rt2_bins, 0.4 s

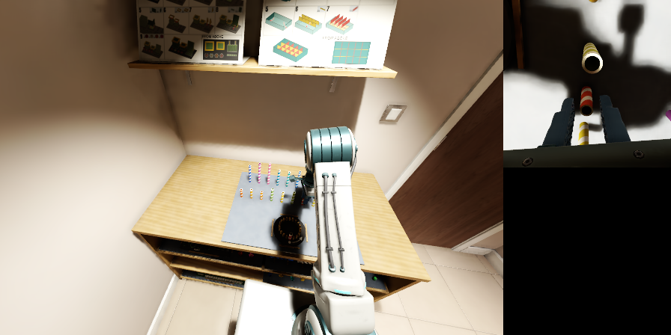R 590 6 854, 0 0 -100, 98 19 0, 28. Base. Camera 6 167 1549, 73 15 -66, 20 -98 0

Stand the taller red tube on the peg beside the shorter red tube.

0 128 128 127 128 128 128 233 128 128 128
